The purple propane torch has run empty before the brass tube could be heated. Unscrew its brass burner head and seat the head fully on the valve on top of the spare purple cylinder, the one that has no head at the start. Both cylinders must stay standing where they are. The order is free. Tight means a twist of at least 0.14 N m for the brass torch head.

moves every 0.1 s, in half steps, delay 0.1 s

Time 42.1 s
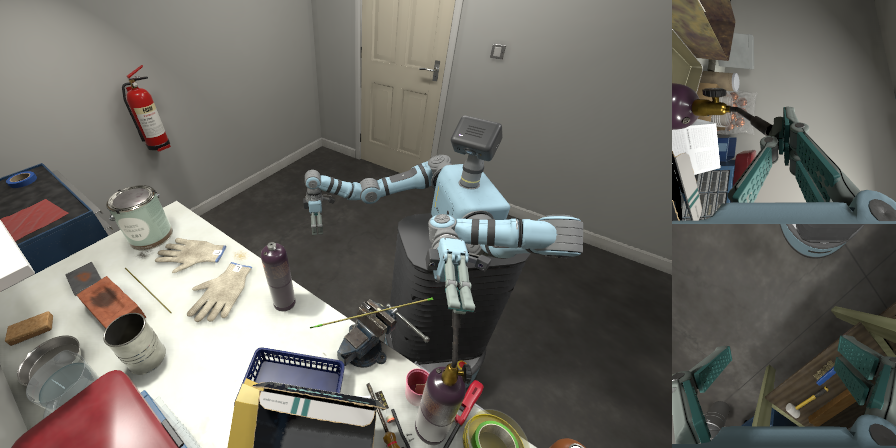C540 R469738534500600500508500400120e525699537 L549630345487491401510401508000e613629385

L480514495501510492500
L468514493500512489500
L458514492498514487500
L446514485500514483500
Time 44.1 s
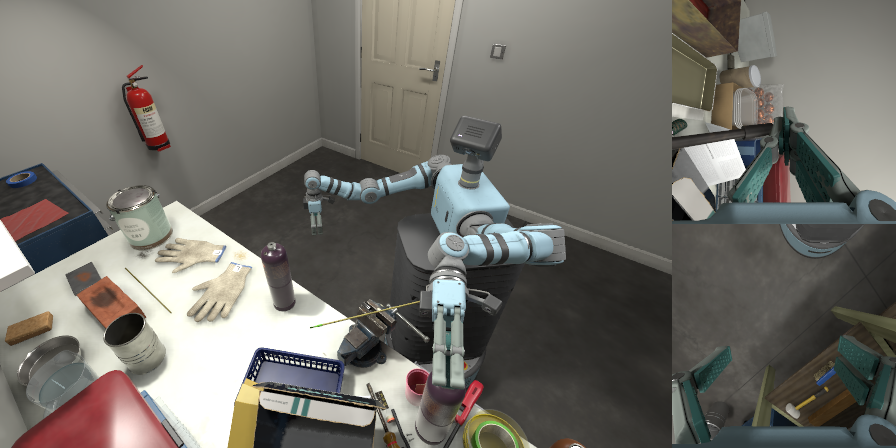C540 R468738534500600500508500400120e525699537 L536630311479521404484403482000e604632381

L559516489512488513500
L559516502511488512500
L555516511508490513500
L552516520505490515500
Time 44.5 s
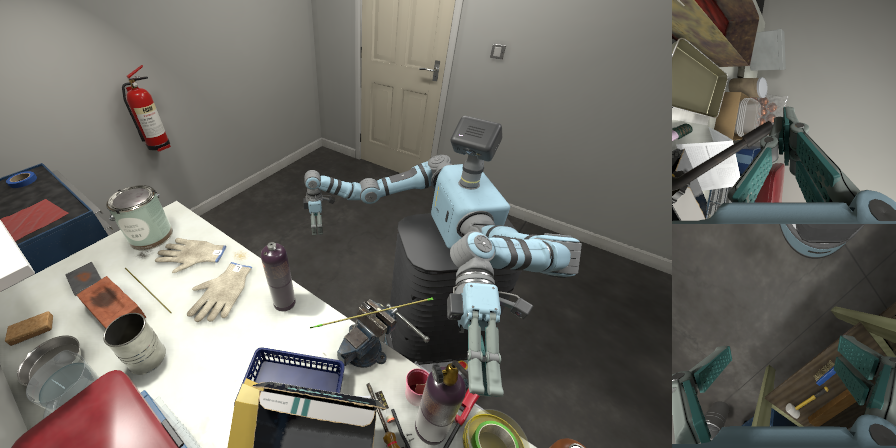C540 R469738533500600500508500400120e525699537 L549630309484525405495403475000e612637378

L545516529501490515500
L534516531500490513500
L522516527501490509500
L512516521502492505500
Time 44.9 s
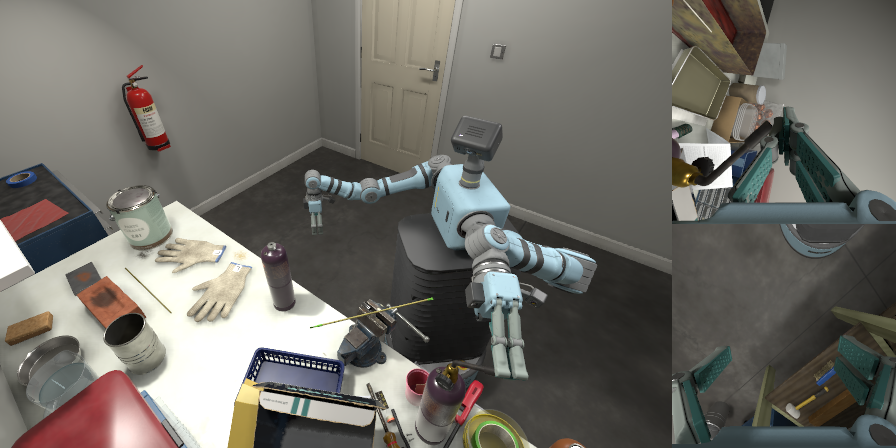C540 R469738534500600500508500400120e525699537 L559630315487522403507403477000e619645374

L507516515501494503500
L502514507502496501500
hold
L497512497
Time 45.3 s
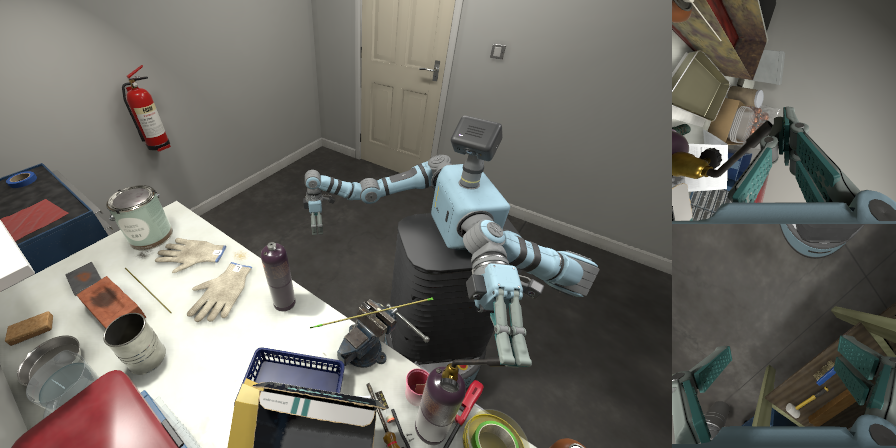C540 R469738534500600500508500400120e525699537 L562630319491519402511403480000e620646374

L497508497
L499506497502500501500
L501504498
L501504498
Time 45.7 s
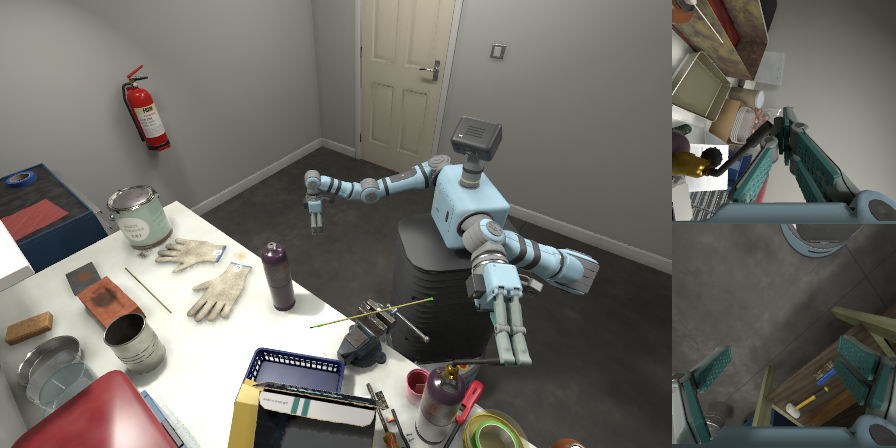C540 R469738533500600500508500400120e525700537 L562630320491520402512403479000e621645374

hold
hold
L501496498
L501488498
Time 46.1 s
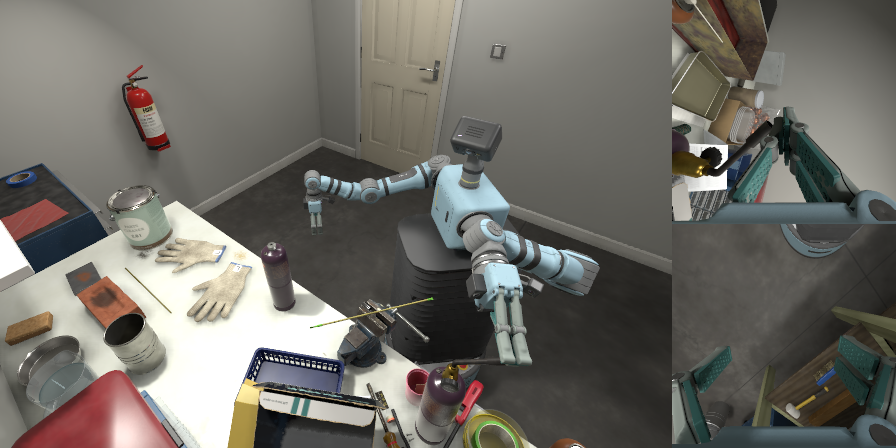C540 R468738533500600500508500400120e525699537 L562629320491520402512403479000e621645374

L500478500
L501476503501500503500
L513484511514496515500
L522500516527490531510
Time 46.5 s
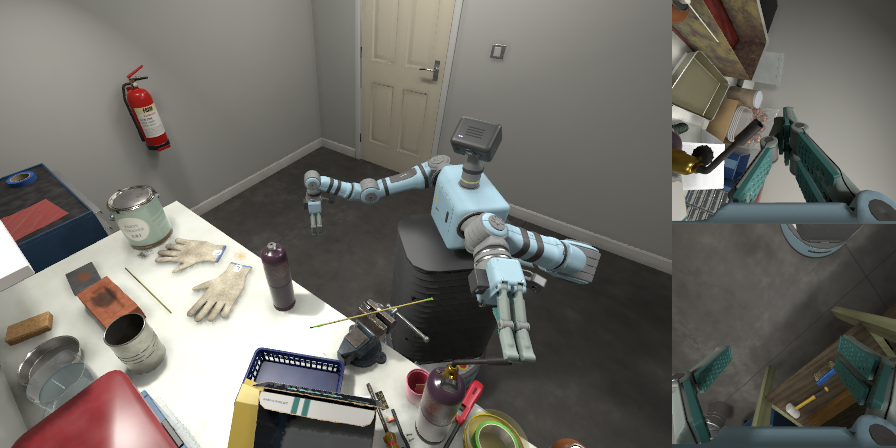C540 R468738533500600500508500400120e525699537 L562626319491522403513404477000e621640378

L529508521537486540500
L526512522539486546516
L520514522543484547500
L514518520545482548509
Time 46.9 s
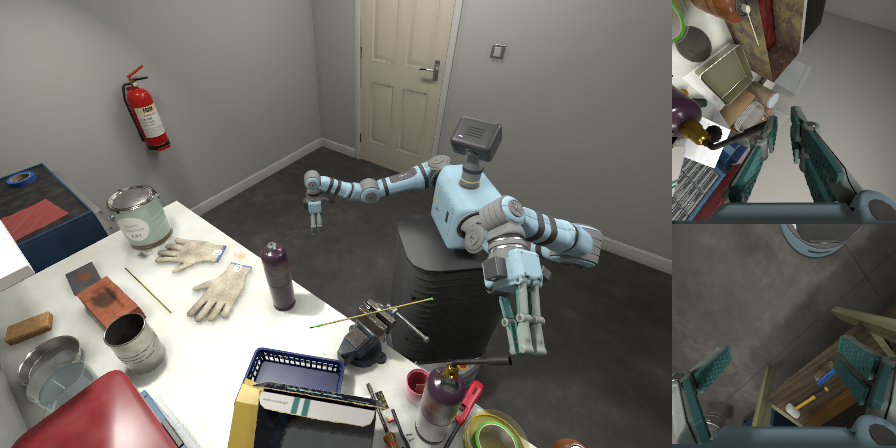C540 R468738533500600500508500400120e525699537 L568627324490544410543421457017e624634383

L504520518546482550500
L497524516547482553510
L491526514549480553500
L488526511550482551505
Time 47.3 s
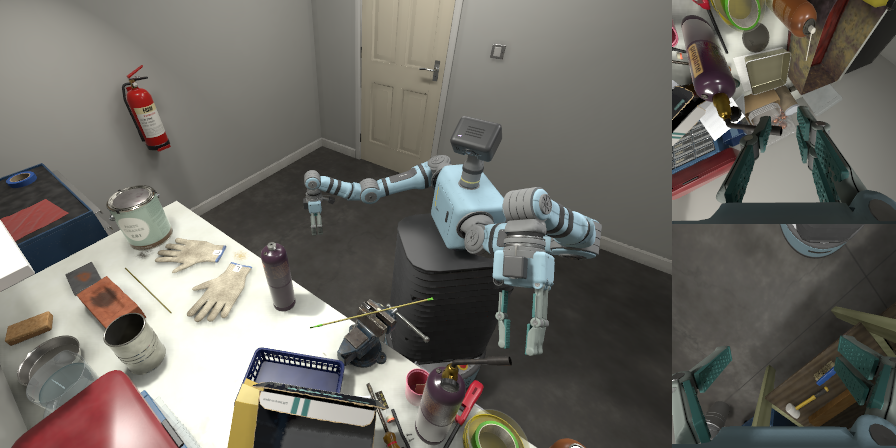C540 R468738533500600500508500400120e525699537 L568632327481566428572460444034e624630386

L482524509549482547500
L481520506546484544500
L477518505543484541500
L474518501543486541500
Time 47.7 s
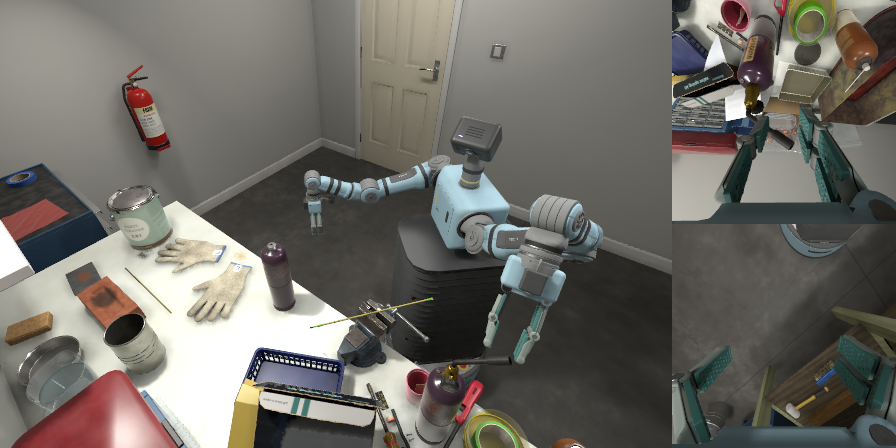C540 R468738533500600500508500400120e525699537 L565637329464578450585506448038e622631385

L472516501543486541500
L469516498546486539500
L468516493546484539500
L467518491544484537500
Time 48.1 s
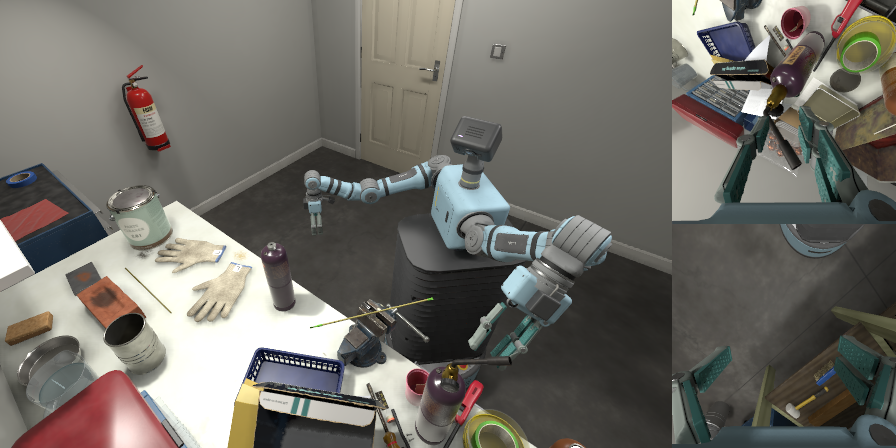C540 R468738533500600500508500400120e525700537 L558640329445578471582545466038e619634381

L466518488543484534500
L467516486543486534500
L471514486536486530500
L477512486530488523500
